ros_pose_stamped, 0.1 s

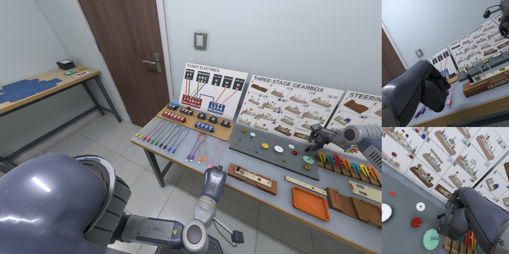R 703 -331 66, 3 0 -100, 100 -2 3, 11, tips 18 28 107, 18 65 108, 7 43 74, -10 41 66, -22 39 60. L 373 17 70, 76 -7 -65, -65 -9 -75, 0, tips 21 -44 80, 18 -48 125, 6 -43 74, -10 -40 66, -22 -38 60. Base. Camera 107 34 572, 64 31 -70, 43 -90 0
right_pose: {position: {x: 0.7033, y: -0.3314, z: 0.0665}, orientation: {x: 0.713, y: 0.701, z: 0.012, w: 0.011}}
right_gripper: {position: 0.0114}
right_thumb: {thumb_x: 0.0180, thumb_y: 0.0280, thumb_z: 0.1066}
right_index: {index_x: 0.0177, index_y: 0.0654, index_z: 0.1079}
right_middle: {middle_x: 0.0067, middle_y: 0.0434, middle_z: 0.0739}
right_ring: {ring_x: -0.0101, ring_y: 0.0406, ring_z: 0.0663}
right_little: {little_x: -0.0216, little_y: 0.0391, little_z: 0.0598}
left_pose: {position: {x: 0.3733, y: 0.0172, z: 0.0697}, orientation: {x: -0.661, y: 0.621, z: -0.333, w: 0.258}}
left_gripper: {position: 0.0000}
left_thumb: {thumb_x: 0.0208, thumb_y: -0.0439, thumb_z: 0.0803}
left_index: {index_x: 0.0176, index_y: -0.0483, index_z: 0.1246}
left_middle: {middle_x: 0.0062, middle_y: -0.0431, middle_z: 0.0742}
left_ring: {ring_x: -0.0099, ring_y: -0.0404, ring_z: 0.0662}
left_little: {little_x: -0.0223, little_y: -0.0383, little_z: 0.0601}
base: {forward: 0.0000, left: 0.0000, turn_left: 0.000}

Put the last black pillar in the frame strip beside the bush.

right_pose: {position: {x: 0.7109, y: -0.3396, z: 0.0527}, orientation: {x: 0.713, y: 0.701, z: 0.011, w: 0.012}}
right_gripper: {position: 0.0116}
right_thumb: {thumb_x: 0.0180, thumb_y: 0.0278, thumb_z: 0.1059}
right_index: {index_x: 0.0177, index_y: 0.0653, index_z: 0.1078}
right_middle: {middle_x: 0.0067, middle_y: 0.0437, middle_z: 0.0732}
right_ring: {ring_x: -0.0101, ring_y: 0.0406, ring_z: 0.0665}
right_little: {little_x: -0.0212, little_y: 0.0391, little_z: 0.0595}
left_pose: {position: {x: 0.3732, y: 0.0175, z: 0.0695}, orientation: {x: -0.661, y: 0.621, z: -0.333, w: 0.258}}
left_thumb: {thumb_x: 0.0214, thumb_y: -0.0444, thumb_z: 0.0809}
left_index: {index_x: 0.0169, index_y: -0.0492, index_z: 0.1251}
left_middle: {middle_x: 0.0061, middle_y: -0.0428, middle_z: 0.0748}
left_ring: {ring_x: -0.0099, ring_y: -0.0406, ring_z: 0.0661}
left_little: {little_x: -0.0224, little_y: -0.0386, little_z: 0.0606}
